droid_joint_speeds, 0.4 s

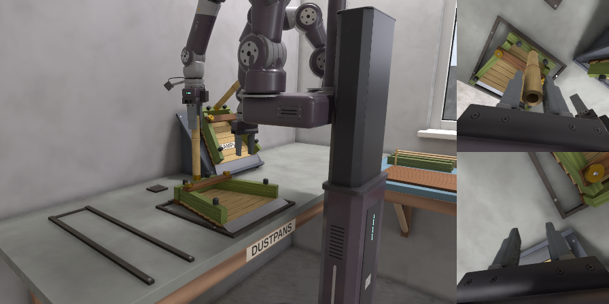R joints -31 23 51 101 -1 5 54, 301 -44 134, 0 0 -100, 37 93 0, 44. L joints -2 -8 57 102 0 29 -153, 341 177 258, -1 0 -100, 41 -91 0, 35. Torso joints 826. Base. Camera -456 922 388, 64 -74 -20, -75 -66 0

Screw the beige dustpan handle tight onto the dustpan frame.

[0.00, 0.00, 0.00, 0.00, 0.00, 0.00, 0.00, 0.54, -0.01, 0.03, -0.05, 0.03, -0.01, -0.01, 2.07, 0.63, 0.000, 0.000, 0.000, 0.000]
